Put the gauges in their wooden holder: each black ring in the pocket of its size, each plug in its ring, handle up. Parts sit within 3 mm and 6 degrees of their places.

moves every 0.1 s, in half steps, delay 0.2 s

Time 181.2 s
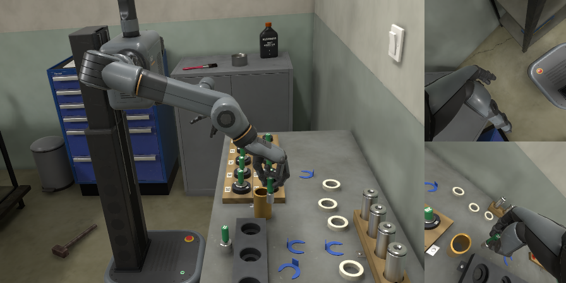C525 R529631479501600499599499487008t516532623i524556624m506558624r487540560e422559504 L472689705439578513422438500096t517513622i529394623m506393625r482393621e394640707

R508492604502484500500
R510494604500484498500r500501499
R510494604500484498500
R510496604502484498500
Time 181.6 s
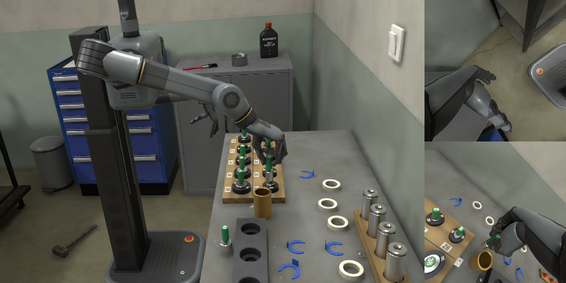C525 R531628502501600499600499499008t516532623i524556624m506558624r487541557e421552506 L472689705439578513421438500096t517513622i529394623m506393625r482393621e394640707

R510496604502484498500
R510496604500484500500
R510494602500484500500
R512494603502484498500
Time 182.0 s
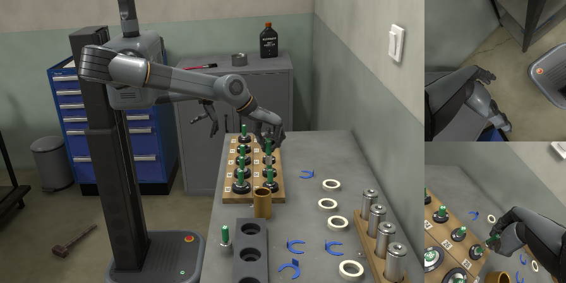C525 R533627524502600499599498511008t516532623i524556624m506558624r487542557e422555505 L472689705439578513421438500096t517513622i529394623m506393625r482393621e394640707

R512496603502484498500
R510496604502482500500
R510494604500484500500
R512494601500484498500
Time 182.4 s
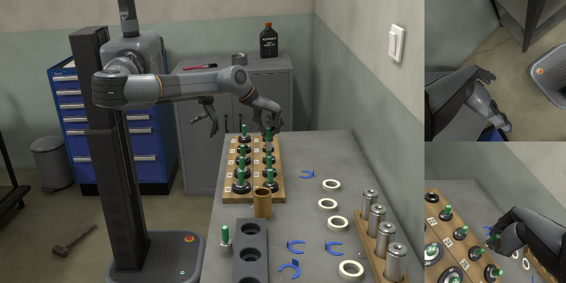C525 R536626547503600500597497523008t516532623i524556624m506558624r487542557e428571502 L472689705439578513421438500096t517513622i529394623m506393625r482393621e394640707

R512494603502484498500
R510496604502484498500
R510498604500484498500
R510502604500484498500t502523491i499488495r500501500e571538534
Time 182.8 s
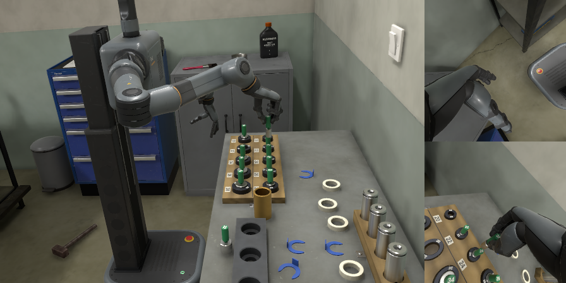C525 R538625569504600500594497535008t516532623i524556624m506558624r487542557e440586504 L472689705439578513421438500096t517513622i529394623m506393625r482393621e394640707

R510514600500484500500
R508526598502484500500
R508538590502486498500
R507548578502488498500
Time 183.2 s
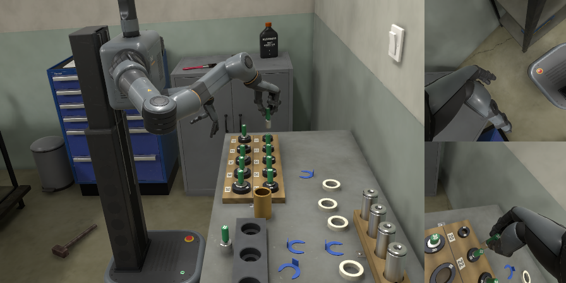C525 R540628591504600500589497546008t516533623i524556624m506558624r486543557e456595511 L472689705439578513421438500096t517513622i529394623m506393625r482393621e394640707

R504552556502492498500
R500550532500494500500
R500540516
R501524504
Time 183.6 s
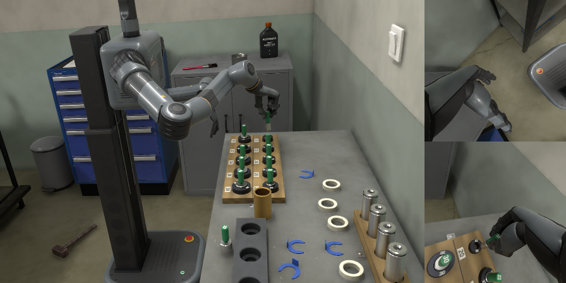C525 R542638606505600501585495553008t516533623i524556624m506558624r486543557e464604520 L472689706439578513421438500096t517513622i529394623m506393625r482393621e394640707

R498510500
R498502500
hold
hold
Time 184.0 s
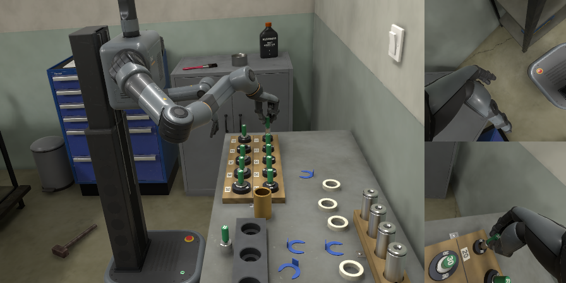C525 R542643607504600501584496554008t516533623i524556624m506558624r486543557e465607522 L472689705439578513421438500096t517513622i529394623m506393625r482393621e394640707

R500502500504500499500
R500508502506500499500
R498512500
R498514500
R500516500
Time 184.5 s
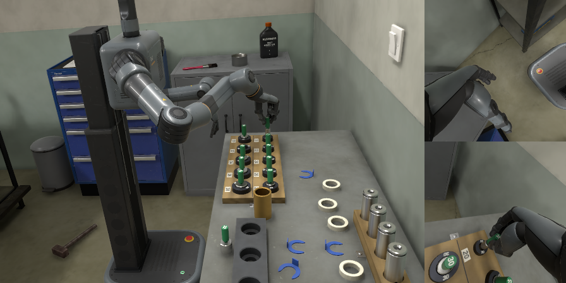C525 R542644608505600503584494554008t516533623i524556624m506558624r486543557e464608522 L472689705439578513421438500096t517513622i529394623m506393625r482393621e394640707

R500518500
R500522500
R500526500
R500528500t503522492m500487493
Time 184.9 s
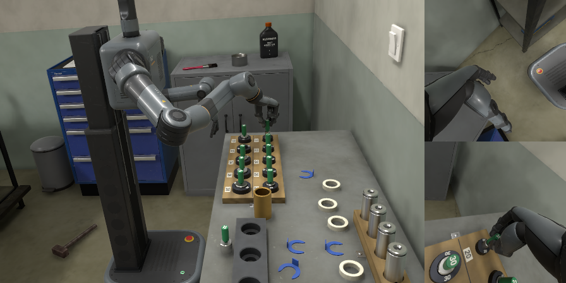C525 R541647608505600503584494554008t516533623i524556624m506558624r486543557e463609522 L472689705439578513421438500096t517513622i529394623m506393625r482393621e394640707

R498526500
R500520500
R500516498
R500518498
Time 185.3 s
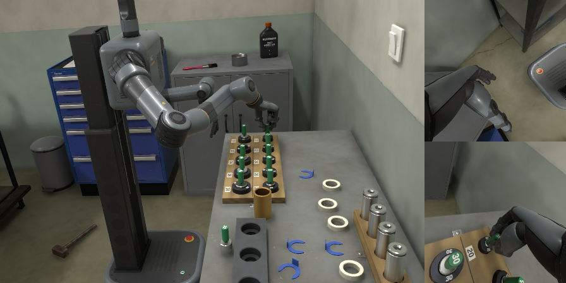C525 R542651608505600503584494554008t516533623i524556624m506558624r486543557e462611523 L472689705439578513421438500096t517513622i529394623m506393625r482393621e394640707

hold
hold
R498518498
R498520498
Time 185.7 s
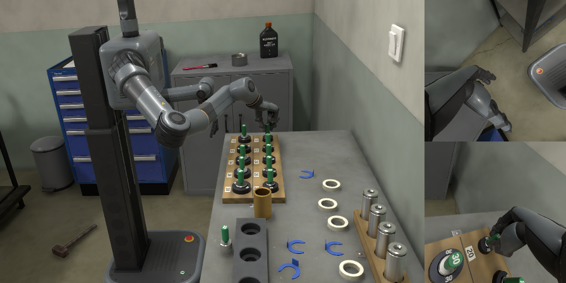C525 R542651608506600503584493554008t516533623i524556624m506558624r486543557e462612523 L472689705439578513421438500096t517513622i529394623m506393625r482393621e394640707

hold
R498522498
hold
hold
Rt503524491i499489496m500489495
hold
hold
R500524498
R500526498
hold
R500528498
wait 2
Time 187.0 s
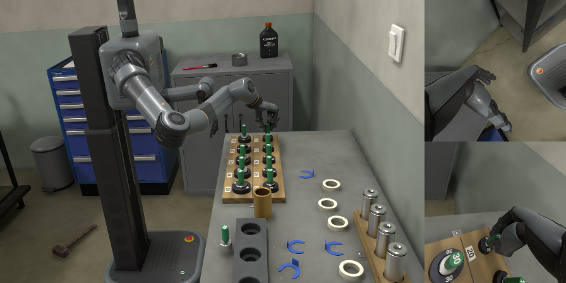C525 R542651608506600504584493554008t516533623i524557624m506559624r486543557e462612523 L471689705439578513421438500096t517513622i529394623m506393625r482393621e394640707

R500528498
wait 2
R500514498t502512497i500494498m500494498
R500502498t501500500i500499500m500499500
R500500500t500499500i500501500m500501500
R500500498t500499500i500502500m500501500
R498486498t500499500i500502500m500502500
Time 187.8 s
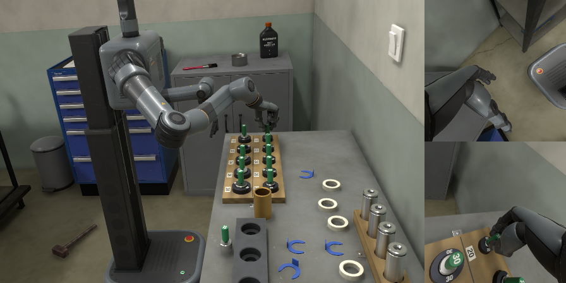C525 R542651608505600503584494554010t516532623i524557624m506559625r486543557e462611523 L472689705439578513421438500096t517513622i529394623m506393625r482393621e394640707

R499470496t500498500i500503500m500503500e507480493
R502452486500506500500t500492500i501510500m500510499r500499504
R500444468500514502500t500487500i501514500m500513500r500498506
R498448440500524502500t501491500i501512500r500498507
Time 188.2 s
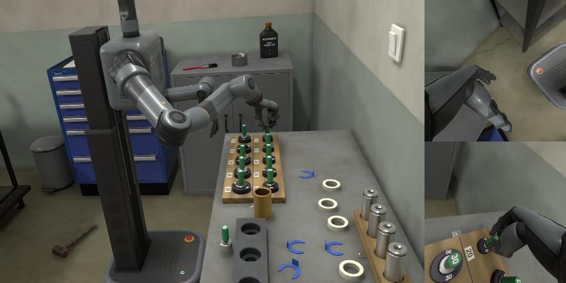C525 R541648608505600503584494554015t516530623i525560624m506562625r486543557e463609522 L472689705439578513421438500096t517513622i529394623m506393625r482393621e394641707

R497460418498532500500r500499505
R495474408498536500500r500499504
R493484408500536502500
R493494408500536502500
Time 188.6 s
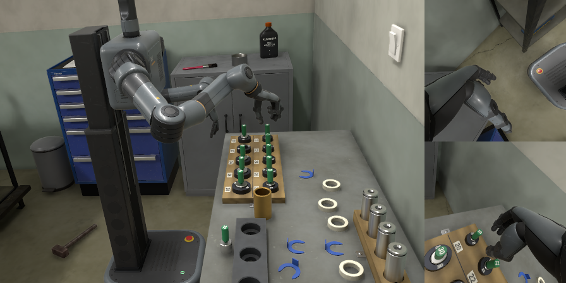C525 R541637596505600502592495539038t517519623i526574624m506574625r487541564e458604516 L472689706439578513422438500096t517513622i529394623m506393625r482393621e394641707

R491498408498536500500e449470469
R489502409498536500500
R487504409500536502500
R487506409500538502500
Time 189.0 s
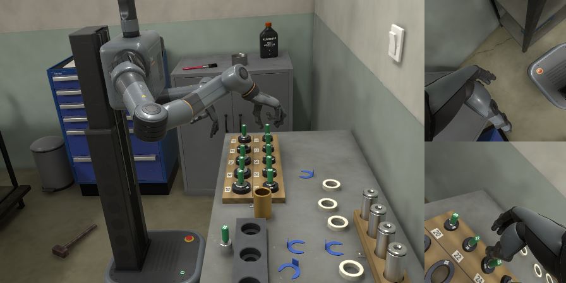C525 R540635575505600501599495512039t517519623i526574624m506575625r487540566e447598509 L472689705439578513422438500096t517513622i529394623m506393625r482393621e394640707

R485506409498538500500
R482506412498536500500
R480506412500536502500e460462487
R479504410500538502500e462458489
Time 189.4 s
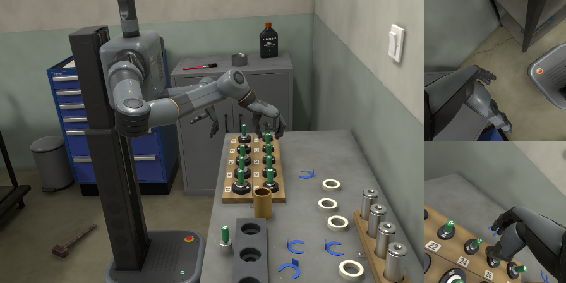C525 R537636555504600500599496484039t517519623i526574624m506575625r487540566e437592504 L472689705439578513421438500096t517513622i529394623m506393625r482393621e394640707

R480504412498538502500e467462493
R478506414498536500500e469458494
R476506413498536500500e469456496 Le500500500
R472504415500536502500
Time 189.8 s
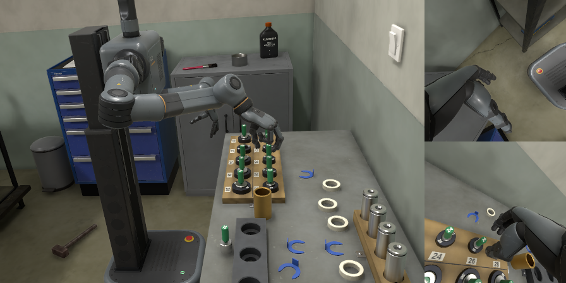C525 R532637536503600499591497458039t517519623i526574624m506575625r487540566e428584502 L472689705439578513421438500096t517513622i529394623m506393625r482393621e394640707

R472504413500536502500
R470506413500536500500
R470504413500538500500
R468504414500538502500
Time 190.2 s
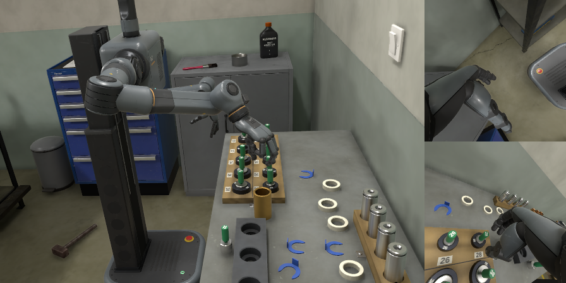C525 R527638517503600499576497435039t517519623i526574624m506575625r487540566e422574501 L472689705439578513421438500096t517513622i529394623m506393625r482393621e394640707

R466506416500536502500e505420520
R464506418498536502500e514408526
R462504418498536502500e515430524
R462500416500536500500e506460515
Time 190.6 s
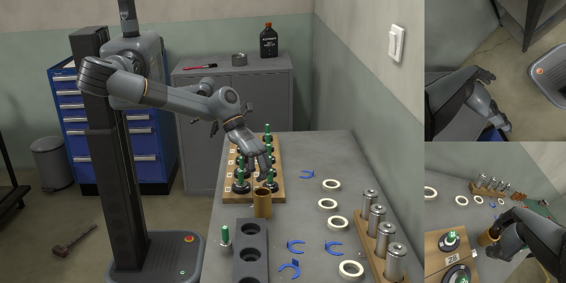C525 R520639498502600499555498416039t517519623i526574624m506575625r487540566e420559504 L472689705439578513421438500096t517513622i529394623m506393625r482393621e394640707

R458504415500538500500e505480509
R458508417500538500500
R456510417500536502500
R457510421500534502500
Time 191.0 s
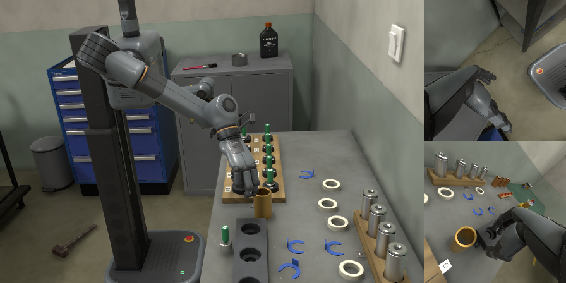C525 R512640480501600499529498404039t517519623i526574624m506575625r487540566e423549508 L472689705439578513421438500096t517513622i529394623m506393625r482393621e394640707

R458512427500534500500
R463514437500530500500
R469514450498522502500
R479514467498514502500
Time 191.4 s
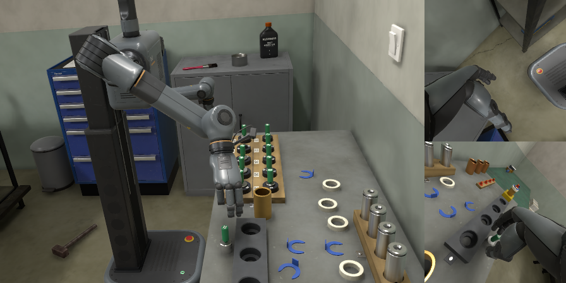C525 R503642463501600500503500400039t517519623i526574624m506575625r487540566e422551507 L472689705439578513421438500096t517513622i529394623m506393625r482393621e394640707

R489512481500508500500
R497506492500504500500
hold
R500498502
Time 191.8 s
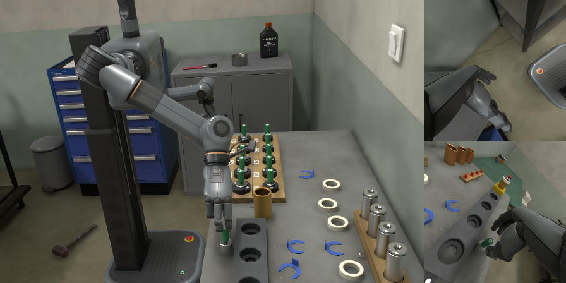C525 R498645455500600500491500400039t517519623i526574624m506575625r487540566e421557505 L472689705439578513421438500096t517513622i529394623m506393625r482393621e394640707

hold
hold
R500514500t500503500i500498500m500497500
R500530500t500505500i500496500m500495500
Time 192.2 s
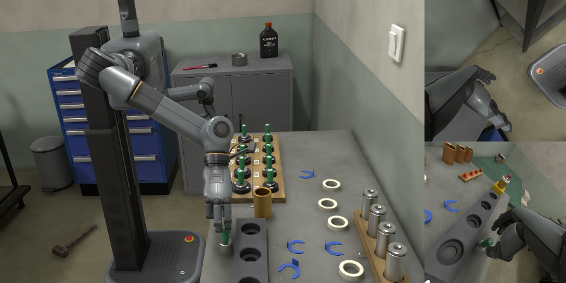C525 R498645455500600500490500400039t517519623i526574624m506575625r487540566e421558504 L472689705439578513421438500096t517513622i529394623m506393625r482393621e394640707

R498536500i500496500m500495500
R500532500t500504500i500496500m500495500
R500522502t500503500i500496500m500495500
R500514502t500503500i500496500m500495500
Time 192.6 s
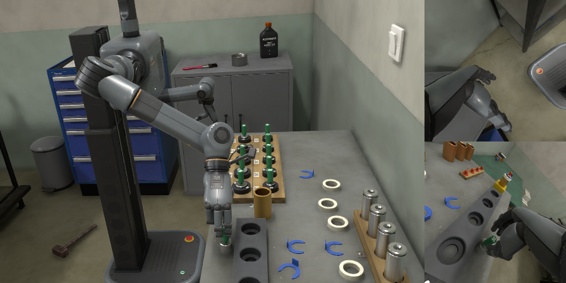C525 R497650454500600500490500400031t517523623i526571624m506570625r487540566e419564503 L472689705439578513421438500096t517513622i529394623m506393625r482393621e394640707

Rt500503500i500496500m500495500
R500502500t500503500i500496500m500495500
Rt500503500i500496500m500495500
Rt500503500i500496500m500495500
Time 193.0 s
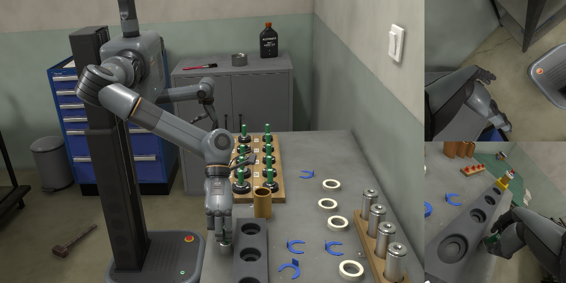C525 R497654455500600500490500400023t517526623i525566624m506564625r487540566e419568502 L472689705439578513421438500096t517513622i529394623m506393625r482393621e394640707

Rt500504500i500496500m500495500
Rt500504500i500495500m500494500
Rt500499500i500495500m500499499
Ri500495500m500500499
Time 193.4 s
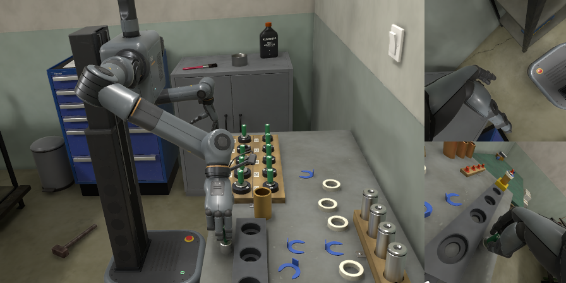C525 R498654455500600500490500400014t517530623i525561625m506559625r487540566e419568502 L472689705439578513421438500096t517513622i529394623m506393625r482393621e394640707

Rt500505499i500498499m500496498
R500498500t501516496i500496498m500492497r500501498
R500484500t502522494i500494497m500490496r500500497
R500466500t502520494i499493497m500490496
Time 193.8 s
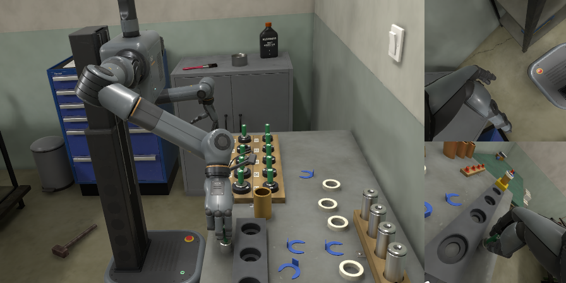C525 R498654455500600500490500400013t517528624i524557625m506557624r487540566e419568502 L472689705439578513421438500096t517513622i529394623m506393625r482393621e394640707

R502444500t502520493i499490497m500488495r500500497
R508428503500498500500t502522492i499489496m500487494r500500497
R531428506500488500500t502524490i499488495m500486492r500500497
R558434508500478500500r500500497
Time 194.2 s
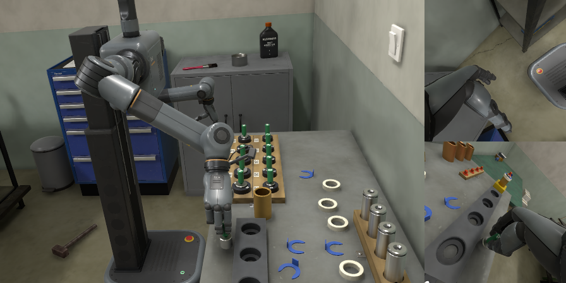C525 R498647454500600500490500400009t517532623i524558624m506557625r487540563e420560504 L472689705439578513422438500096t517513622i529394623m506393625r482393621e394640707

R575442514500470500500
R584446521500466500500m500486493r500501497
R581450529500464500500
R574452540500462500500
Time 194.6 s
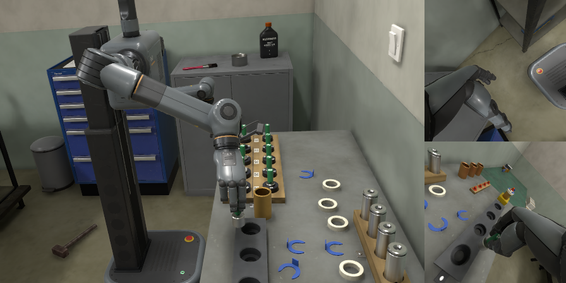C525 R508633457500600500505500400008t517532623i524557624m506556625r487540559e421560504 L472689705439578513421438500096t517513622i529394623m506393625r482393621e394640707

R567454547500462498500t502524491r500501499
R560458554500464498500
R553462561500464500500
R546466566500464500500
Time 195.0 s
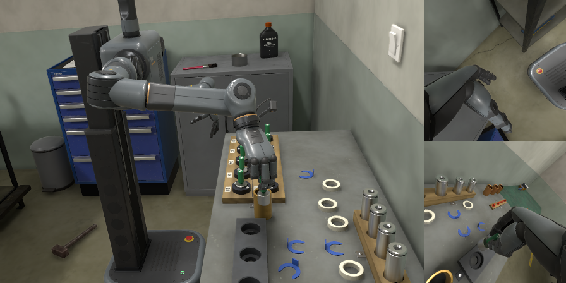C525 R525623464500600500532500405008t517532623i524557624m506556625r487541557e425572502 L472689705439578513421438500096t517513622i529394623m506393625r482393621e394640707

R538468571502464500500
R531470576502466498500
R520478568500472498500
R514486557500478500500
